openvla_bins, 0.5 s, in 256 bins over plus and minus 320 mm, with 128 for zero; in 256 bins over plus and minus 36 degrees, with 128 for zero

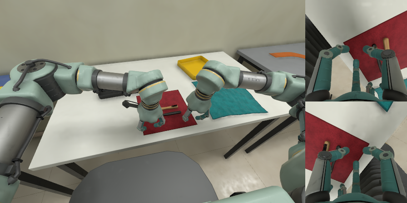R 177 63 560, -2 59 81, 13 80 -58, 40, tips 0 -28 147, 24 14 146, -24 14 146. L -15 95 531, -4 59 81, -30 -78 55, 40, tips 0 28 146, 24 -14 147, -24 -14 146. Base. Head -11 46. Camera 499, 0 -69 -72

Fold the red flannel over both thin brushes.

128 135 135 128 128 128 72 128 128 128 128 128 128 128 128 128 128 135 135 128 128 128 71 128 128 128 128 128 128 128 128 128 128 128 128 128 128
